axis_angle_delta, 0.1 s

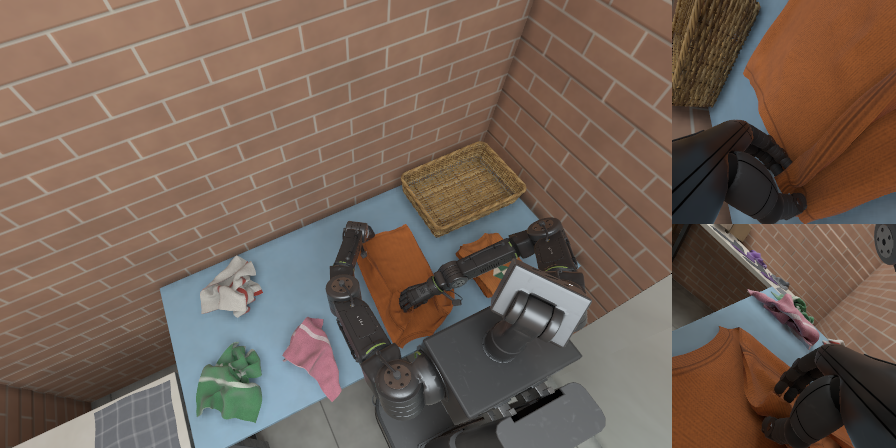R 328 -5 29, 3 28 -96, 10 95 28, 24, tips 13 21 104, 18 58 105, 3 58 105, -11 58 102, -23 59 92. L 643 32 22, 29 31 -90, -17 95 27, 25, tips 13 -21 105, 17 -58 105, 4 -58 105, -11 -58 102, -23 -60 91. Base. Camera -13 329 1328, 50 -16 -85, -41 -91 -7

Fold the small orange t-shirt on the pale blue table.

right position: 0.0 -0.1 0.0; rotation: -0.99 0.15 0.01 0.3; gripper: 2.5; thumb: 0.0 -0.2 0.0; index: 0.0 0.1 0.0; middle: 0.0 0.2 0.0; ring: 0.0 0.2 0.0; little: 0.0 0.2 0.0
left position: 0.0 -0.3 0.0; rotation: -0.98 -0.19 -0.01 0.6; gripper: 2.5; thumb: 0.0 0.1 0.0; index: 0.0 -0.1 -0.1; middle: 0.0 -0.1 0.0; ring: 0.0 -0.2 0.0; little: 0.0 -0.2 0.0
base: 0.0 0.0 0.0
